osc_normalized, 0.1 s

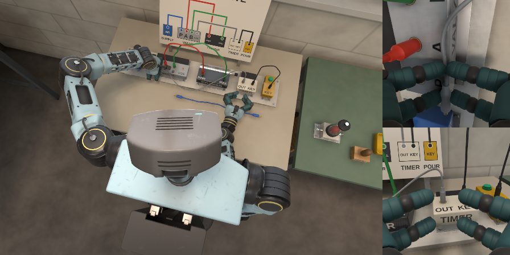R 499 -151 103, 99 -14 0, -14 -99 0, 23, tips 19 -19 109, 19 20 109, -19 20 109, -19 -20 109. L 553 270 39, 29 -3 -96, -96 0 -29, 0, tips 19 7 109, 19 -8 109, -19 -12 109, -19 11 109. Base. Camera 1 -36 1136, 27 6 -96, 24 -97 0

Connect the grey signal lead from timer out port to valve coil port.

[0.000, 0.000, 0.000, 0.000, 0.000, 0.000, 0.59, 0.000, 0.000, 0.000, 0.000, 0.000, 0.000, 0.000, 0.000, 0.000, 0.000, 0.000, 0.000, -0.040, -0.010, 0.027, -0.037, -0.001, 0.007, 1.00, 0.000, -0.007, -0.007, 0.000, 0.000, 0.000, 0.000, 0.000, 0.000, 0.000, 0.000, 0.000, 0.000, 0.000, 0.000]
